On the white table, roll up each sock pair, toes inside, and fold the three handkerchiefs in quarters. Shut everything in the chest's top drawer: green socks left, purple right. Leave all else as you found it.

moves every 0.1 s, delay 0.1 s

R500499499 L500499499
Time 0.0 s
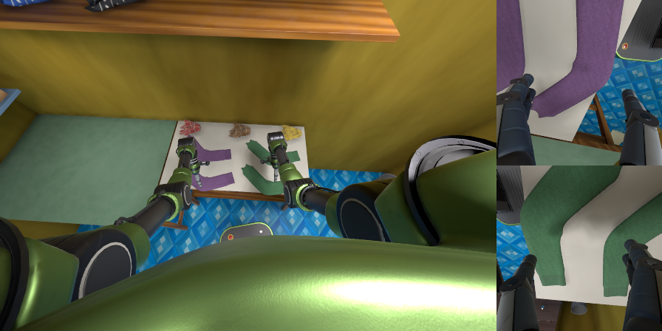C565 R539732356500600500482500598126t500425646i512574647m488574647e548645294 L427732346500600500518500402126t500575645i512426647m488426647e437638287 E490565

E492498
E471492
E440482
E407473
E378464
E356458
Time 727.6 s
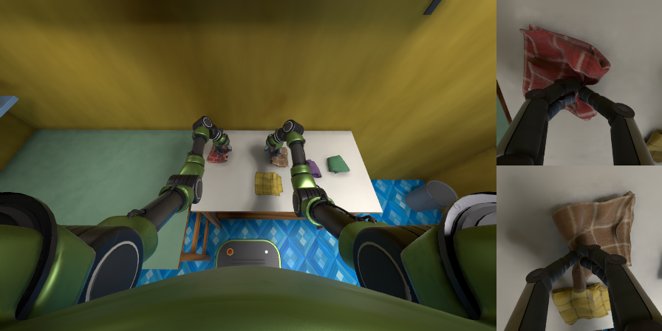C560 R536697388502600503599498485000t500490646i512504648m488508647e555639297 L464700392500600501600500497000t500507643i512493645m488491645e446632305 E500560

L498487499
L499490499
hold
hold
hold
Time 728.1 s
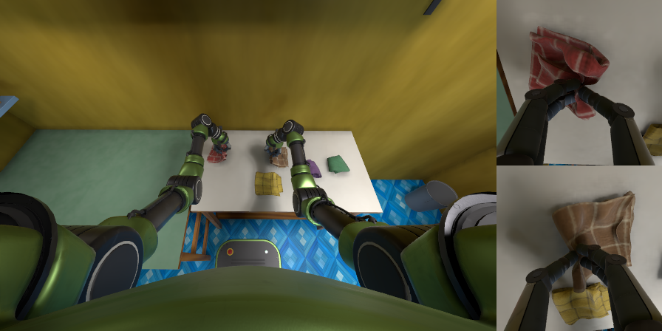C560 R536697388502600503599498485000t500490646i512504648m488508647e555639297 L464697392500600501600500497000t500506643i512493645m488491645e446632305 E500560

hold
R502495499 L498494499
R504491499 L497490499
R505487499 L496486499
R505485498 L496486499
R505485499 L496485499
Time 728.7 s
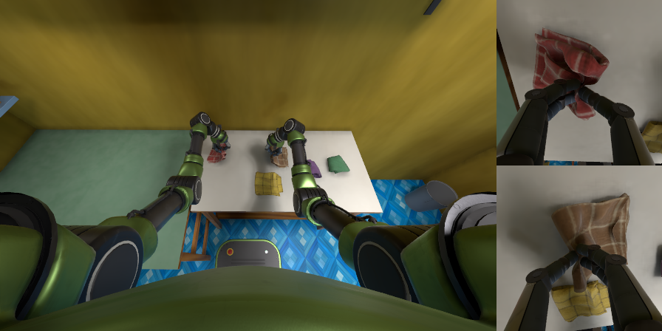C560 R537694388502600503599499485000t500490646i512504648m488508647e556639297 L463693392500600502600500497000t500506643i512493645m488491645e446633305 E500560

R506485499 L495485499
R506485499 L495485499
R506485499 L495485498
R506485499 L496485499
R505486499 L496486499
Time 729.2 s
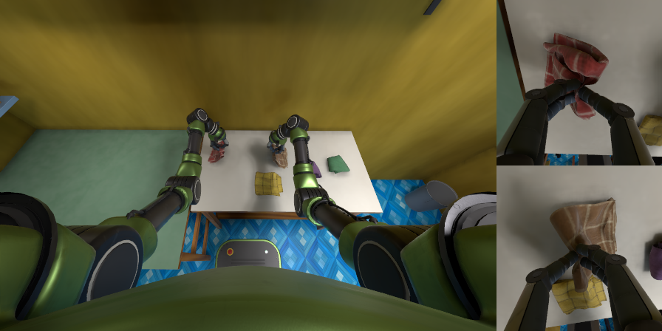C560 R539688388502600504599499485000t500490646i512504648m488508647e556639297 L461687392500600501600500497000t500506643i512493645m488491645e445633305 E500560

R504490499 L497490499
R502494499 L498494499
hold
hold
hold
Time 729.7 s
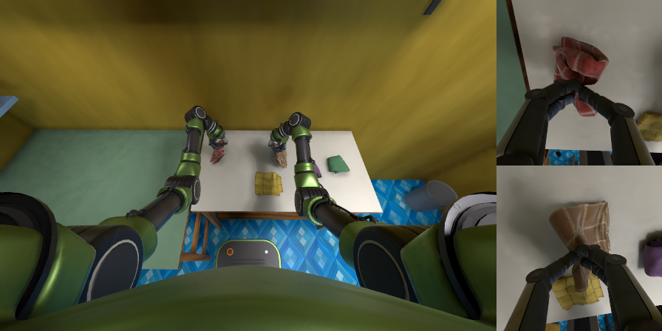C560 R540686388502600503599499485000t500490646i512504648m488508647e557639297 L460685392500600501600500497000t500506643i512493645m488491645e445633305 E500560

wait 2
R502495499501499500500 L498495499501500500500
R504491499503498500500 L496491498503500500500
R507486499504496500500 L494486498505499500500
R509483498506495500500 L493484497506499500500
R510482499506495500500 L492482497507498500500
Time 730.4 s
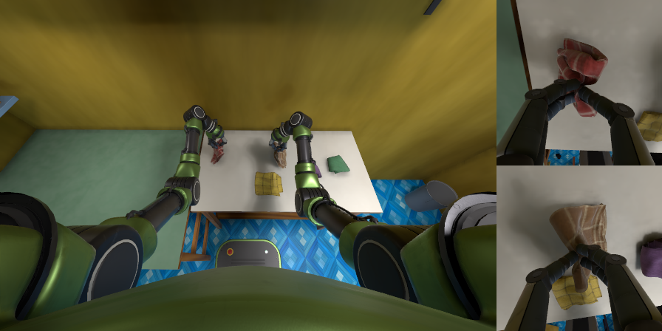C560 R541684388502600506599499487000t500490646i512504648m488508647e557639296 L459683392500600505600500497000t500506643i512493645m488491645e444634303 E500560

R511481500507495500500 L492482496507498500500
R511481501507494500500 L492483495508498500500
R511482501507493500500 L492484494508499500500
R510484501507493499500 L492485493508499500500
R509486501506494499500 L494487493507499500500
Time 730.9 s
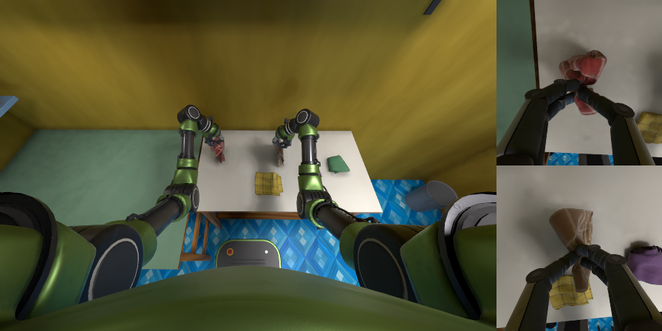C560 R546676389501599517600500496000t500491646i512504648m488508647e559640294 L455676391500599516600500499000t500506643i512493645m488491645e443638297 E500560

L496491494
R503495500502498500500
hold
hold
hold
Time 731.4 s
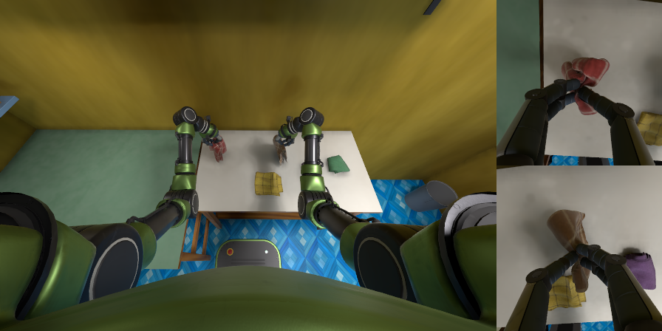C560 R548674390501598521600499500000t500491646i512504648m488508647e560640294 L454673389500598520600500500000t500506643i512493645m488491645e443640294 E500560

hold
hold
R500496499 L500497499
R500491499e500492502 L500492499e500492501
R500484499e500484502 L500484499e500485501
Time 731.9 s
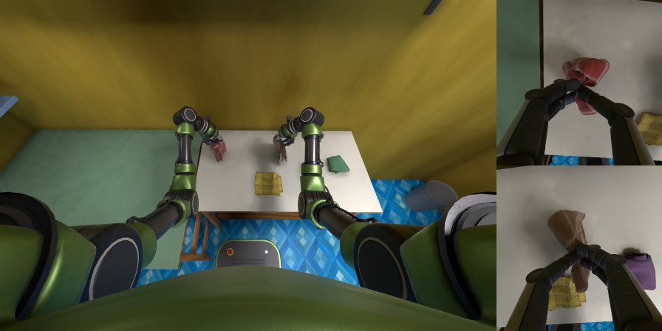C560 R548673390501598521600499500000t500491646i512504648m488508647e560640294 L454673389500598520600500500000t500506643i512493645m488491645e443639294 E500560

R500477499e500477502 L500476499e500477501
R500470499e500473502 L500470499e500473501
R500467498e500471503 L500467499e500471502
R500466499e500470503 L500467499e500471502
R500470499e500471502 L500470499e500471501
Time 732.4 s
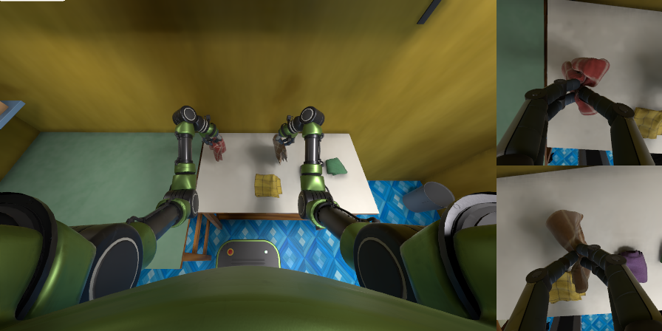C560 R548672390501598521600500500000t500491646i512504648m488508647e560639295 L454672389500598520600500500000t500506643i512493645m488491645e443638295 E500560

R500472499e500471502 L500472499e500472501
R500472499e500471502 L500472499e500472501
R500472499e500471502 L500471499e500472501
R500472499e500471502 L500472499e500472501
R500472499e500471501 L500472499e500472501
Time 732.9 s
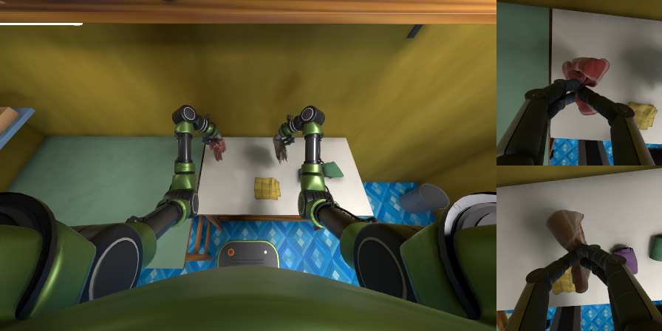C560 R548672390501598520600500500000t500491646i512504648m488508647e560640295 L454672389500598520600500500000t500506643i512493645m488491645e443640295 E500560

R500473499e500471501 L500473499e500472501
R500471499e500471502 L500472499e500472501
R500472498e500472501 L500473499e500472501
R500472498e500472502 L500472498e500472501
R500473498e500472501 L500472498e500472501
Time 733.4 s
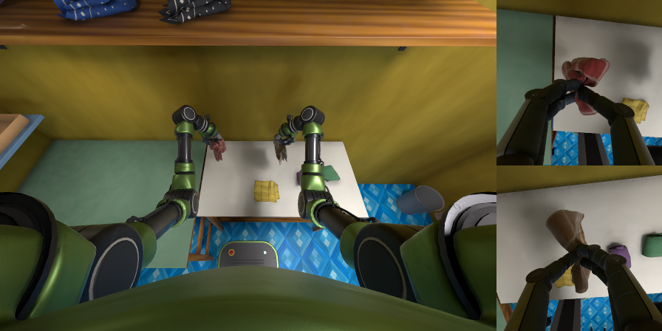C560 R548672390501598521600500500000t500491646i512504648m488508647e560639295 L454672389500598520600500500000t500506643i512493645m488491645e443638294 E500560

R500473499e500471502 L500473498e500472501
R500476499e500472501 L500476499e500472500
R500482499e500476501 L500482499e500476500
hold
hold
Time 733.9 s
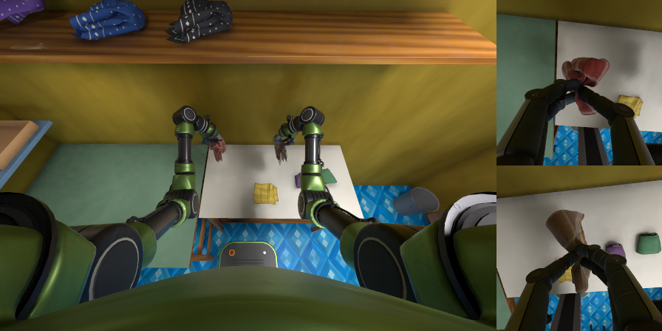C560 R548673390501598521600500500000t500491646i512504648m488508647e560640294 L454673389500598520600500500000t500506643i512493645m488491645e443639294 E500560

hold
hold
hold
L500498499
hold
hold
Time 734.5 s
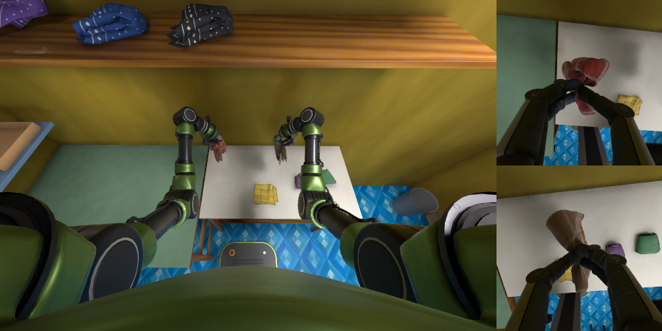C560 R548674390501598521600500500000t500491646i512504648m488508647e560640294 L454674389500598520600500500000t500506643i512493645m488491645e443640294 E500560

hold
hold
hold
R500496499 L500496499
R500490499e500490502 L500490499e500491501
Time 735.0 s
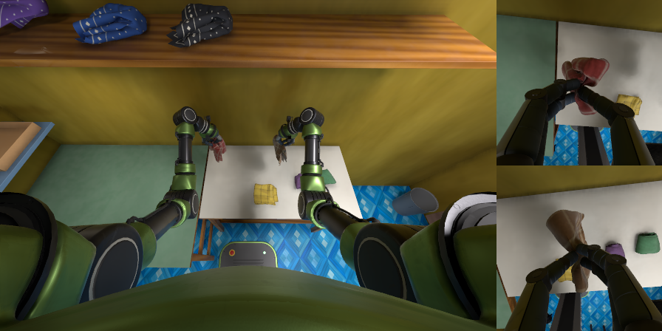C560 R548674390501598520600500500000t500491646i512504648m488508647e560640294 L454673389500598520600500500000t500506643i512493645m488491645e443640294 E500560

R500483499e500483502 L500483499e500483501
R500479499e500478502 L500480499e500478501
R500483498e500481502 L500483498e500482501
hold
hold
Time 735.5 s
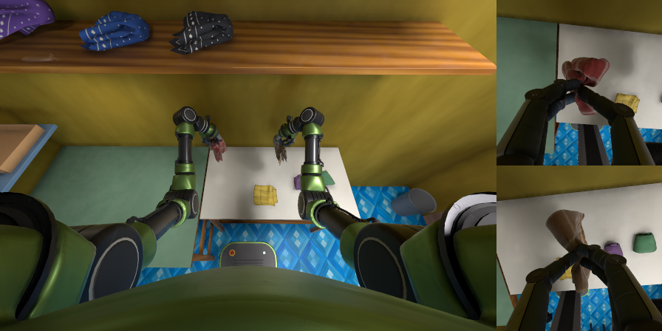C560 R548674390501598521600500500000t500491646i512504648m488508647e560640294 L454673389500598520600500500000t500506643i512493645m488491645e443639294 E500560

hold
hold
hold
B500498497
B501494490
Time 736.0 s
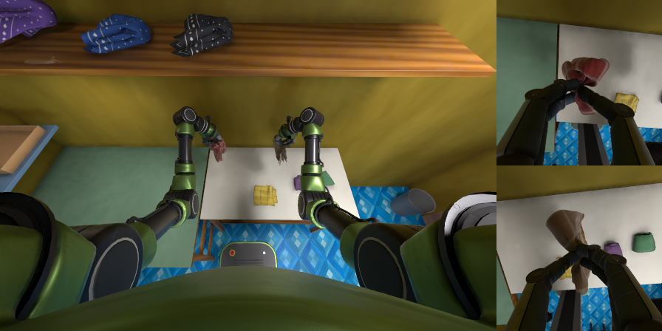C560 R548674390501598520600499500000t500491646i512504648m488508647e560640294 L454673389500598520600500500000t500506643i512493645m488491645e443640294 E500560

B502489481
L503499499501500500500 B503483471
R504500500 B503477461
B504471451
B505466443
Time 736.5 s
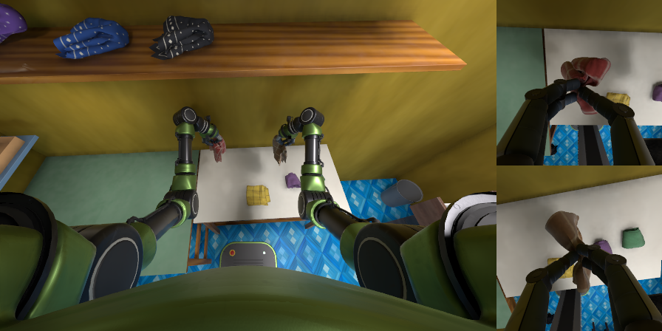C560 R549674390501598520600499500000t500491646i512504648m488508647e564640293 L455674389500598521600500500000t500506643i512493645m488491645e448640295 E500560

B505462437
B504459431
B504456425
B505453421
B505452418
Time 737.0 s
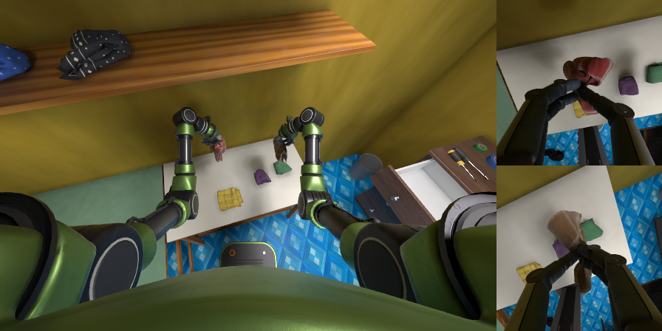C560 R548674389501598520600499500000t500491646i512504648m488508647e565640292 L454674389500598521600500500000t500506643i512493645m488491645e448640295 E500560

B505451417
B505451416
B505451418
B505453420
B505455423
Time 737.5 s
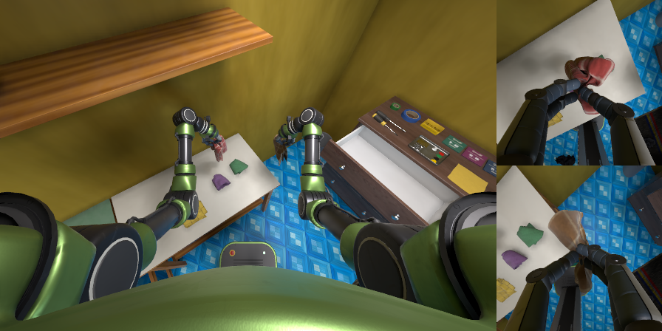C560 R548674389500598520600500500000t500491646i512504648m488508647e564640292 L454674389500598521600500500000t500506643i512493645m488491645e447640295 E500560

B505457427
B505460433
B504465440
B504470448
B503474457
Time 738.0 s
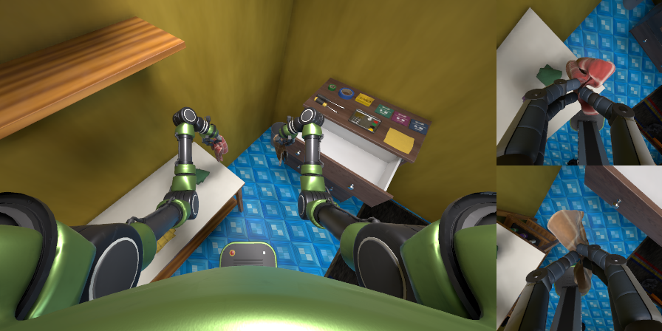C560 R547674389500598520600500500000t500491646i512504648m488508647e561640293 L454673389500598521600500500000t500506643i512493645m488491645e444640294 E500560

B503480466
B502486475
B502492485
B502496494
B504499496
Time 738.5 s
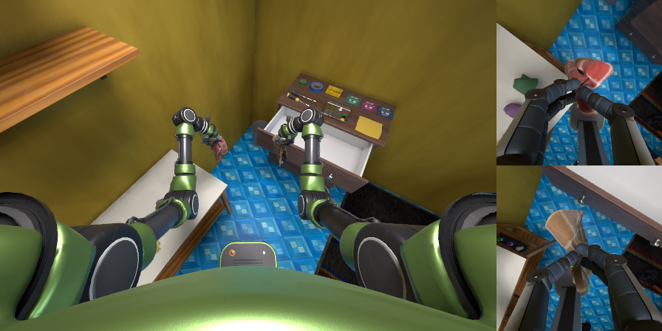C560 R547674390500598521600500500000t500491646i512504648m488508647e558640294 L453673389500598521600500500000t500506643i512493645m488491645e442640294 E500560

B510499492
B517498485
B524497480
B529496474
B535495470
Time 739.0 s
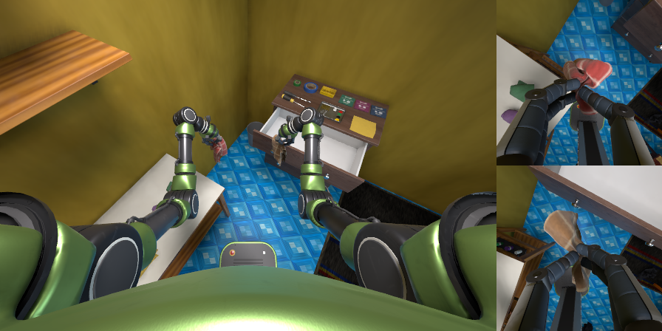C560 R548673391501598521600499500000t500491646i512504648m488508647e561640297 L454673390500598521600500500000t500506643i512493645m488491645e444640298 E500560

B540494465
B544494462
B547493459
B550493456
B553492454
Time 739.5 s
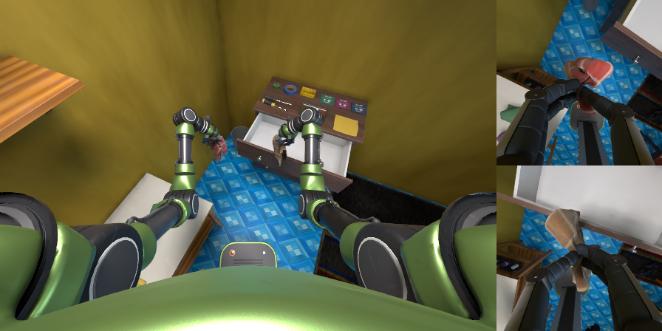C560 R548673390501598521600499500000t500491646i512504648m488508647e562640296 L454673390500598521600500500000t500506643i512493645m488491645e445640298 E500560

B554492453
B554491452
B554491452
L501498497500500500500 B553492453
L501498497 B551493456
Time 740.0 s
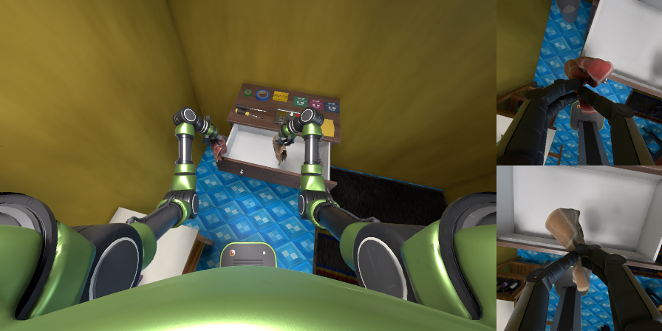C560 R548674389501598520600499500000t500491646i512504648m488508647e561640295 L454674389500598521600500500000t500506643i512493645m488491645e444640297 E500560

B548493458
B545493461
B541494464
B536495468
B530496473
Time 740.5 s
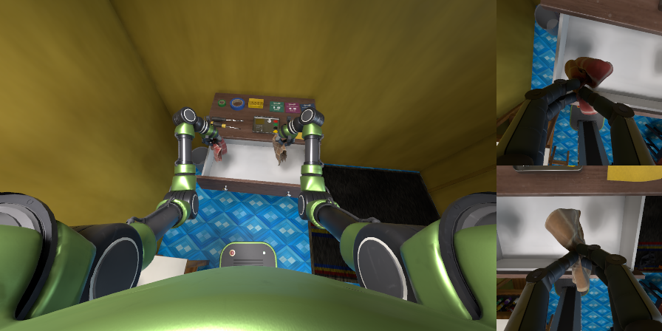C560 R548674389500598520600500500000t500491646i512504648m488508647e560640293 L454674389500598520600500500000t500506643i512493645m488491645e443640293 E500560

B525497478
B519498484
B512498489
B505499495
hold
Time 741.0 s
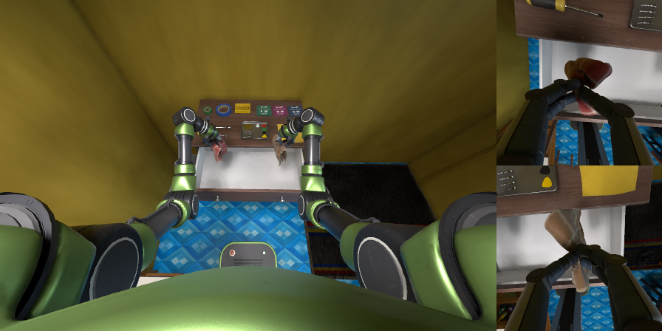C560 R548674389500598520600500500000t500491646i512504648m488508647e560640293 L454674388500598520600500500000t500506643i512493645m488491645e443640292 E500560

hold
hold
E500495
E500484
E500474
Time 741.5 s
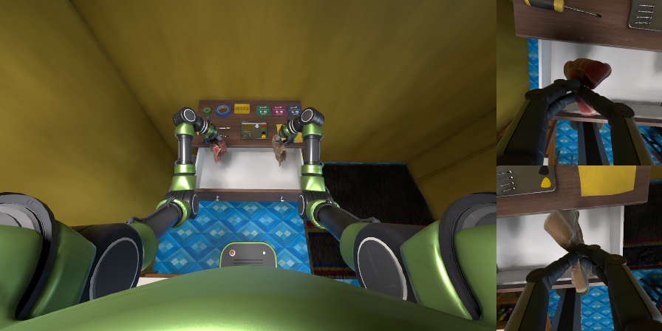C559 R548674390501598521600499500000t500491646i512504648m488508647e560640294 L454674389500598521600500500000t500506643i512493645m488491645e443640294 E500559

E500476
hold
hold
hold
hold
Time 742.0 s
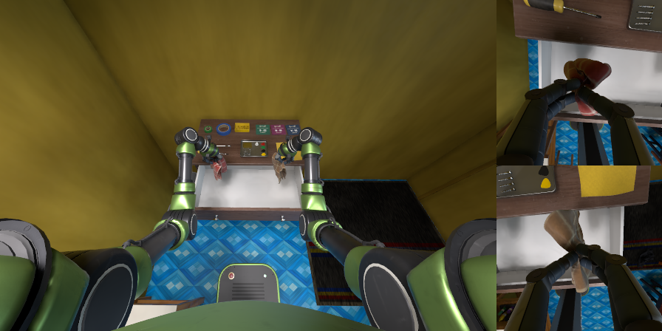C554 R548675388501598521600500500000t500491646i512504648m488508647e560642292 L454675387500598521600500500000t500506643i512493645m488491645e443641292 E500554

hold
hold
hold
hold
hold
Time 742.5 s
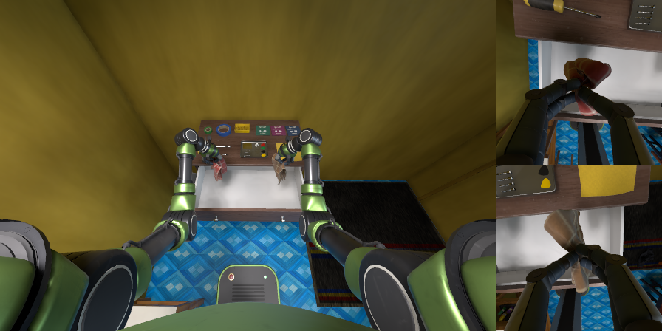C554 R548675388501598521600500500000t500491646i512504648m488508647e560642292 L454675387500598521600500500000t500506643i512493645m488491645e443641292 E500554

hold
R506499499 L494499499
R513499499 L487499500
R522498499 L478498500
R529498499 L471498501
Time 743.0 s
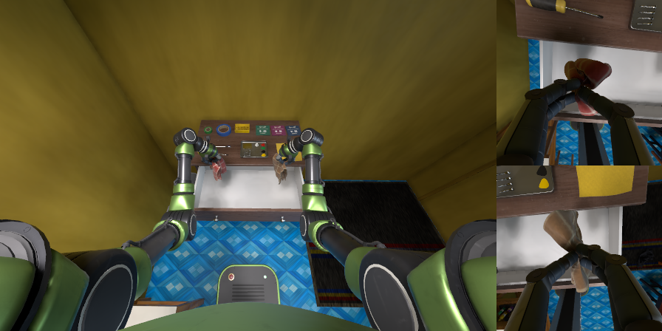C554 R551675388501598521600500500000t500491646i512504648m488508647e561642292 L451675388500598521600500500000t500506643i512493645m488491645e442641292 E500554

R534498499501500500500 L466498501501500500500
R536498499 L464498501
R536497500 L463498501
R536497500501500500500 L463497501
R536497500 L464497501
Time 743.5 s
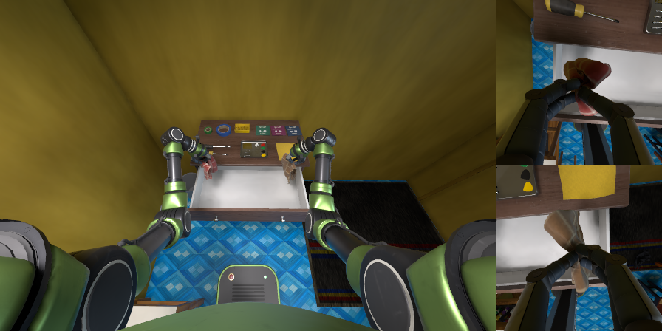C554 R566674388500598522600500500000t500491646i512504648m488508647e566641293 L436674389500598522600500500000t500506643i512493645m488491645e436640294 E500554

R535498500 L465498501501500501500
R531498499 L469498500
R525498499 L475498500
R516498499 L484498499
hold
